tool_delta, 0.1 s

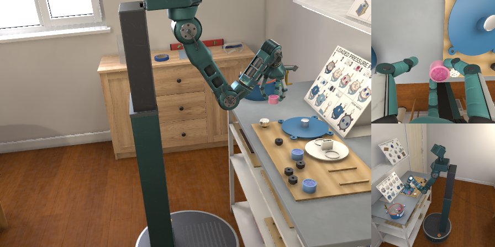R 347 665 1553, 0 100 -1, -44 -1 -90, 57, tips 0 -45 152, 30 17 154, -27 16 153. Base. Camera 782, -3 45 89, 100 8 0

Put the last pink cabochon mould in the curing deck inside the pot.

R471451496501499482485t500500500i496498499m504498499 B500500500
